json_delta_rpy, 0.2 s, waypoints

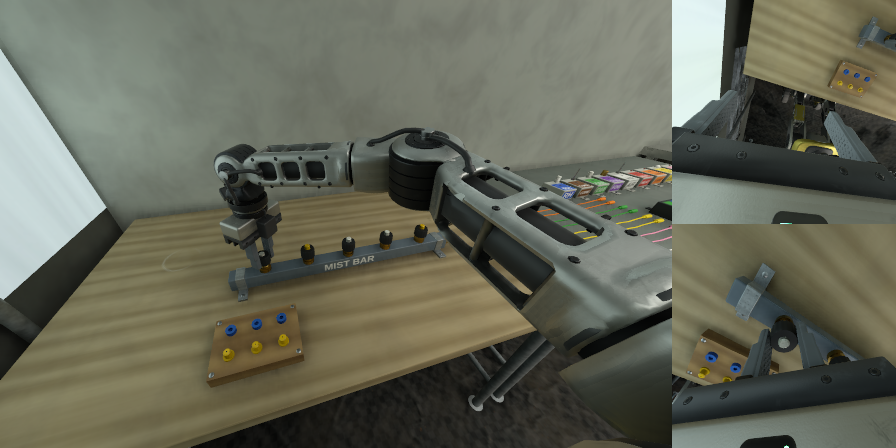R 523 -4 76, 0 0 -100, 68 -73 0, 31. L 380 300 373, 0 0 -100, 0 -100 0, 110. Base. Head -20 34. Camera 123 -30 418, 77 -28 -57, -34 -94 0

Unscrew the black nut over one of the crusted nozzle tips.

{"right": {"position": {"x": 0.1, "y": -0.2, "z": -0.3}, "rotation": {"roll": 0.0, "pitch": 0.0, "yaw": -0.5}, "grip": 0.42}, "left": {"position": {"x": 0.0, "y": -0.1, "z": 0.1}}}
